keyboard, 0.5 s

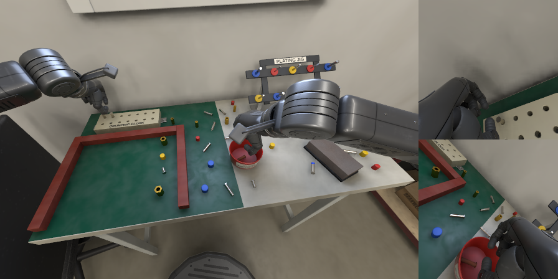R 89 351 274, 0 100 0, -36 0 93, 6, tips 17 32 106, 18 63 108, 6 43 71, -10 40 62, -22 40 55. L -353 342 434, -4 99 9, 36 10 -93, 7, tips 18 -31 106, 18 -63 107, 6 -43 74, -10 -40 66, -22 -39 60. Base. Camera 406, -1 76 65, 100 2 0

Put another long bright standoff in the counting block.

R> a27 f4 w39 e35 z6 thumb 0 -3 0 index 0 2 0 middle 0 0 2 ring 0 0 3 little 1 0 3
